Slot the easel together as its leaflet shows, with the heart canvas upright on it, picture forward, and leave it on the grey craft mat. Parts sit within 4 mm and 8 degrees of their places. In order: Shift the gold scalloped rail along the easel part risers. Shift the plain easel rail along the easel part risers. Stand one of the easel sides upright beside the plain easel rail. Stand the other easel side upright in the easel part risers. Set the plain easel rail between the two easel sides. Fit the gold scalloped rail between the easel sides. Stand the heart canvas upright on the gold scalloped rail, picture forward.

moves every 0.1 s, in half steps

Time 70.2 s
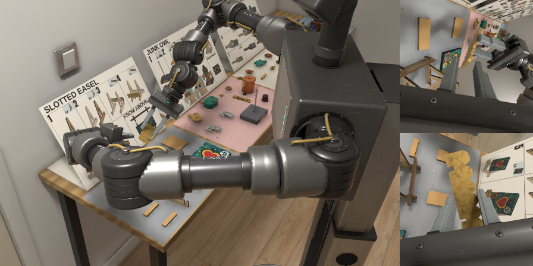C537 R463698509448570451415451522034e521625598 L452690488545548575528412539024e470633389

L479502515510534520500
L479502515512534519500
L479504513512532519500
L483504512509524516500
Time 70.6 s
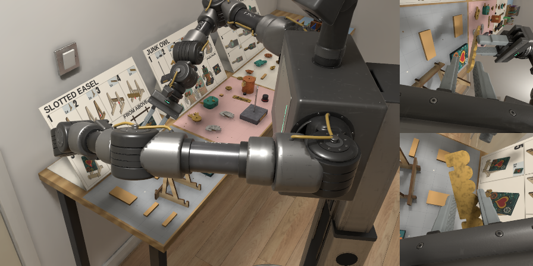C537 R463698509448570451415451522034e521625598 L448690491555549567547415523024e471632406

L488502508506518513500
hold
hold
hold
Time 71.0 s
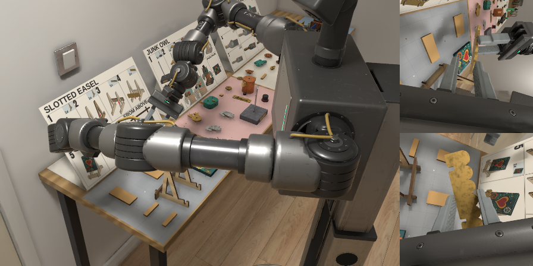C537 R463698509448570451415451522034e521625598 L447691491557550565552417518024e472633412

L516500497
L534500496502500501500
L551500495
L558502497
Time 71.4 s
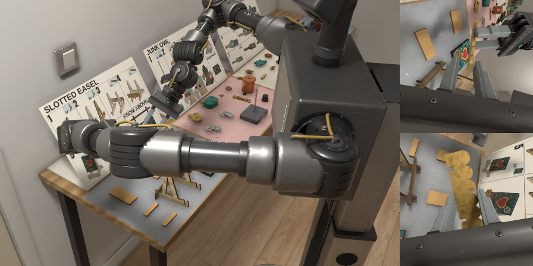C537 R463698509448570451415452522034e521626598 L454691491557550566553417517024e470631405

L550510508
L535514519
L523516520500502500500
L513512515
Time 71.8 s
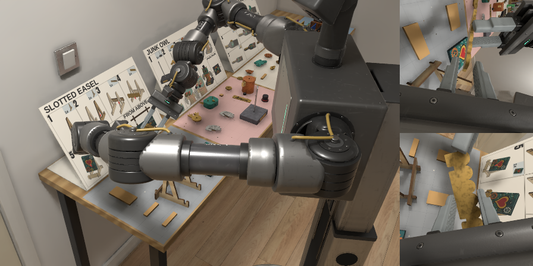C537 R463698509448570451415451522034e521625598 L461693493557550565553417517024e470631402

L509506508
hold
hold
L499500498500500500476
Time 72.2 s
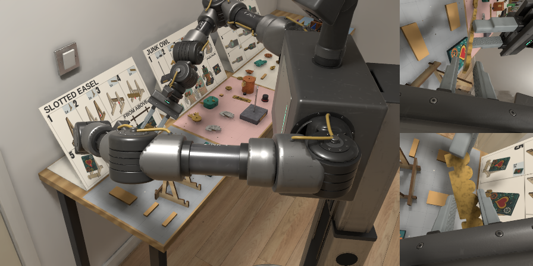C537 R463698509448570451415451522034e521625598 L462694494557550565553417517024e470632403

hold
hold
hold
hold
hold
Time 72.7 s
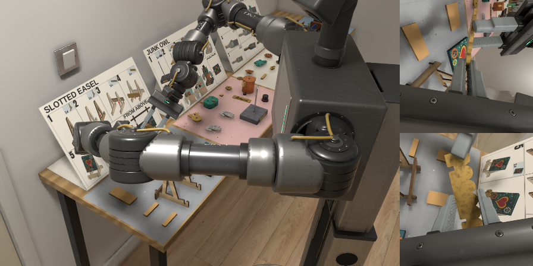C537 R463698509448570451415451522034e521625598 L462694494557550565553417517005e470632403

hold
hold
R500500500500500500518
hold
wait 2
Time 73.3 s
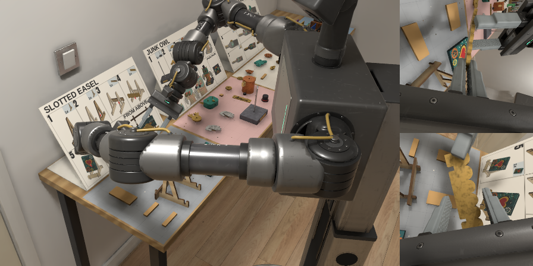C537 R463698509448570451415451522053e521626598 L462694494557550565553417517005e470632403

hold
hold
R507490504
R517476516
R523452522500500500488 L513496494504502505500
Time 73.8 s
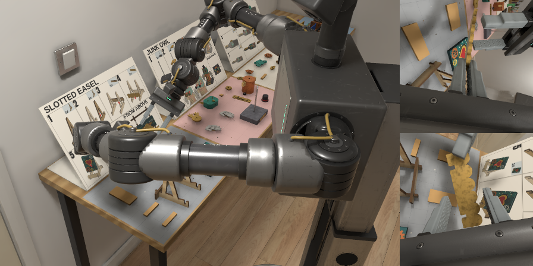C537 R465695511448570451415452522052e522624599 L462694494557550565553417517005e470632403

R526426524 L532490482509506516500
R520416517 L550482466516510524500
R510428505 L561478454519514528500e498452425
R504452499 L569478452519516530500e501450427
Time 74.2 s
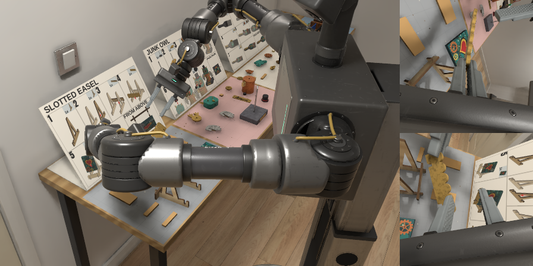C537 R469680514447570451415451522040e529615603 L472691487553552567568426504005e469625391

L568478454520516532500
L566486455518516532500
L560492457518516532500
R500500500 L554504457518516532500
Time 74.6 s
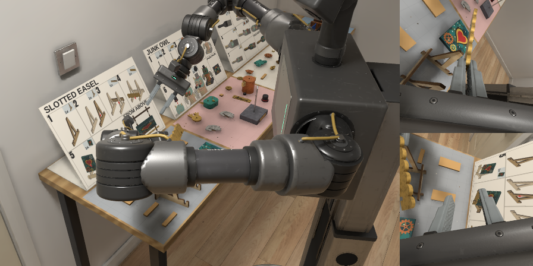C537 R469678514448570451415452522040e529613603 L485688479548555568582445487005e471617378

L546516457518516532500
L536530460518518532500
L526544461518518532500e507526467
L518558463516518533500e506542465
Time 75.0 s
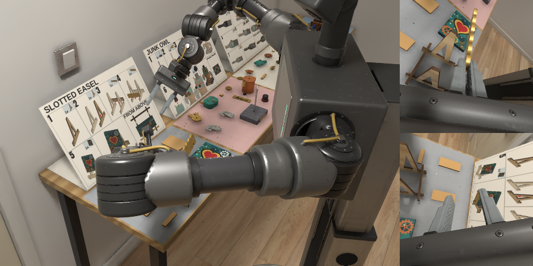C537 R469678514448570451415452522040e529613603 L492696470543557570590468470005e472618370

L512570463516516533500e507560462
L508576464514516533500e510564466
L506582465514516533500e513568467
L503582470512514528500e515570473
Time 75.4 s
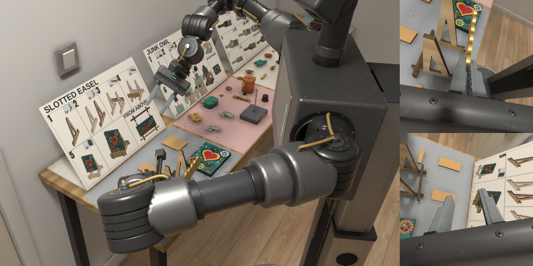C537 R469678514448570451415452522040e529613603 L494711463538559572590493458005e474631362

L501580481508510519500
L500560492503504510500
L501528498501502504500
L502506499
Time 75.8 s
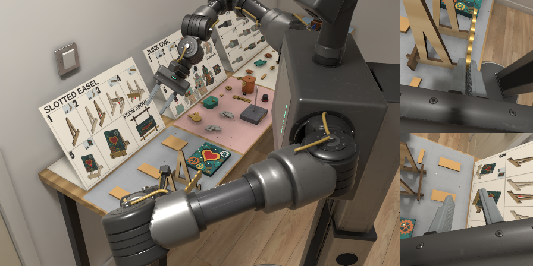C537 R468678514448570451415452522040e529613603 L494721461537559572589500454005e476640361

hold
hold
L499502498
L499506498
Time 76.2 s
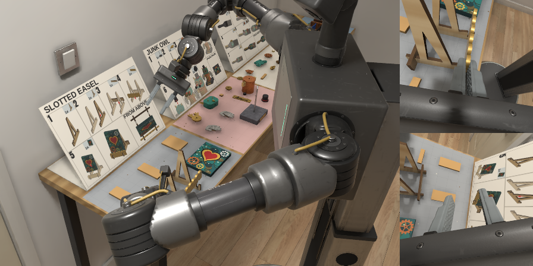C537 R469678514448570451415452522040e529613603 L494722461537559572589500454005e476640361

L499512498500498500500
L500514500
L500514500
L500514500
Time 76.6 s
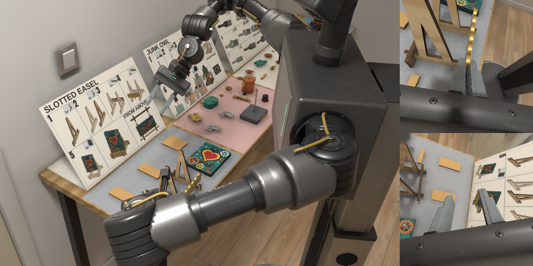C537 R469678514448570451415452522040e529613603 L494724461536559572589500455005e476642361

L500518500
L500520500
L500516500
L502512499e504516499
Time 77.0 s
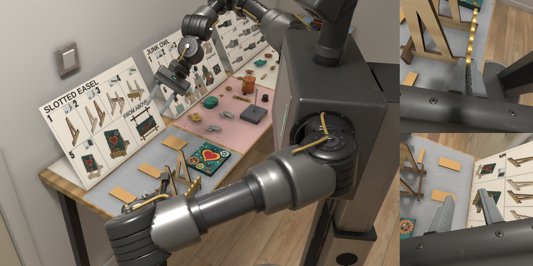C537 R469678514448570451415452522040e529613603 L494728461536559572589500455005e477645362

L502508499e505512494
hold
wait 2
L500502500
L500506500
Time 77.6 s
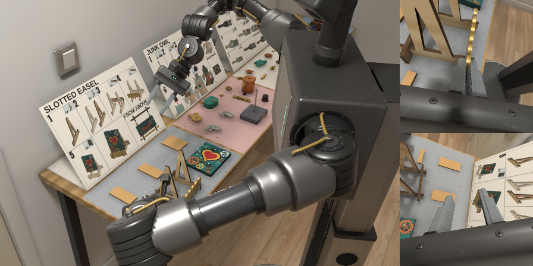C537 R469678514448570451415452522040e529613603 L494729461536559572589500455005e477647362

L500508500
L500508500
hold
L500502500500500500515
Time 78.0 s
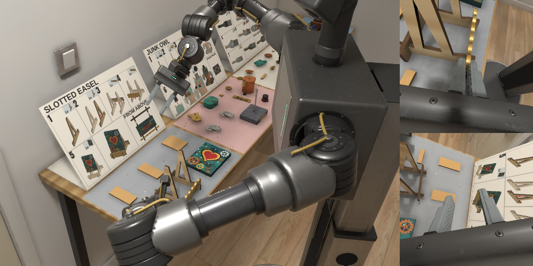C537 R469678514448570451415452522040e529613603 L494730461536559572589500455005e477648362

L500500500500500500513
hold
hold
hold
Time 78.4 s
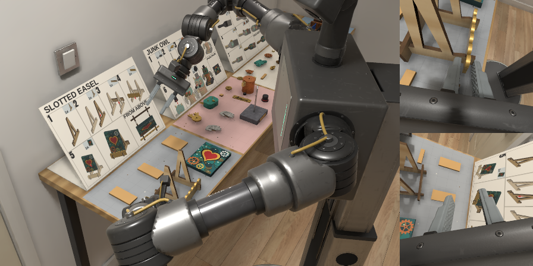C537 R469678514448570451415452522040e529613603 L494730461536559572589500455018e477648362

hold
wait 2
R502500491494508495496 L497492490
R503502482490518488500 L490480480
R505504474487528483500 L483454472498500499500
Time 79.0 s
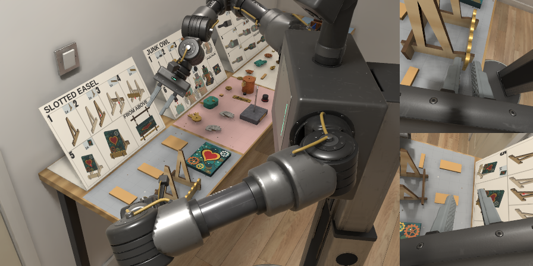C537 R469679512447570452415457531036e527613602 L492728458536559572589500455018e478646360

R506504471487532483500 L476436470495498497518
R507504469484532482500e459480467 L468444476484494494500
R508506470484532482500e457476463 L460470485472492490500
R506506473484532482500e456474459 L455490495465490488500
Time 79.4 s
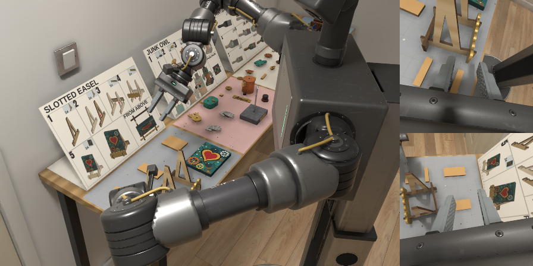C537 R470680505446572457420473554036e519609595 L485718454536567565591489460036e476635358

R506506473484534482500 L452500500463490488500
R506506471484534482500 L454502499463488488500
R506506471484532482500 L457502496463488488500
R508504470484532482500 L457502494463488488500
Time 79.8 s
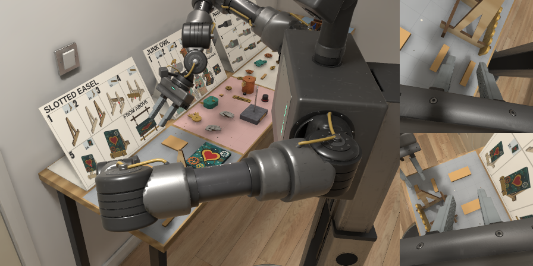C537 R471681499446574461433490573036e510604586 L476719454538578549592472473036e472627370

R508504470484534482500 L457502496463490488500
R506506471485534484500 L457502496463490488500
R506506471483534484500 L457502496463490488500
R508506470483534484500 L457502494463488488500
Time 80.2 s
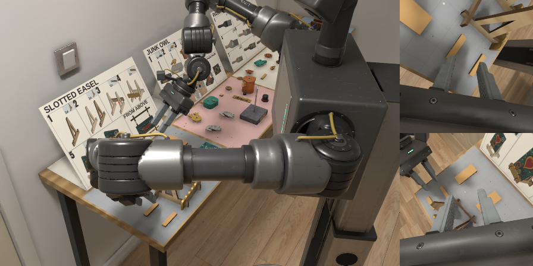C537 R473682493446576465452506588036e502599574 L467719453542585531590459489036e470622385

R508506470485534484500e470462428 L457500496464488490500
R508504470485534484500 L457500496464490490500
R508504470483536486500 L459500496466490490500
R506504471483536486500 L468500497472492490500
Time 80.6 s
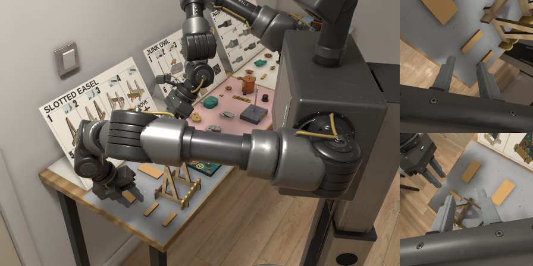C537 R474683487446578469477521595036e496592559 L458719452548587513587451507036e470622405

R506506471483536486500 L479500498479494494500
R506506471485536486500 L489498499
R510504470486536488500
R509504468484536488500
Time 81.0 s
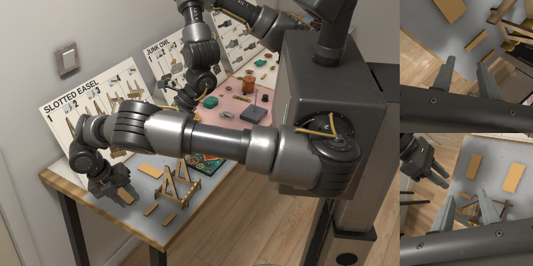C537 R475684482446580474503532595036e493587543 L456719452549587508586450512036e472623414

R507504469484536488500
R506506471484536488500e499478427
R506506473484536488500e501480429
R508506472484536490500e501484433 L500500500
